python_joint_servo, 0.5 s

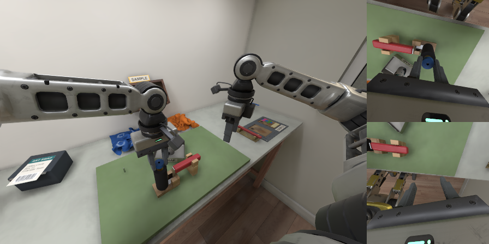R joints 101 81 -80 119 102 -107 16, 336 -351 1021, 0 0 -100, 41 -91 0, 60. L joints 112 -5 -104 83 114 -77 86, 378 -104 969, 0 0 -100, -5 100 0, 28. Torso joints 371. Base. Camera 119 -44 1268, 75 -42 -51, -49 -87 0
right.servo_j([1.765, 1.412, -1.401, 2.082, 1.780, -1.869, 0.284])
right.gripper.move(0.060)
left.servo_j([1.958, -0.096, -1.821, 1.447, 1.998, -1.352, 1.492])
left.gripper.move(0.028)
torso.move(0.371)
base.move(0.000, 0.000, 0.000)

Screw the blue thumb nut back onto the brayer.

right.servo_j([1.765, 1.414, -1.402, 2.082, 1.780, -1.868, 0.283])
left.servo_j([1.866, -0.081, -1.721, 1.439, 1.892, -1.444, 0.426])
left.gripper.move(0.022)
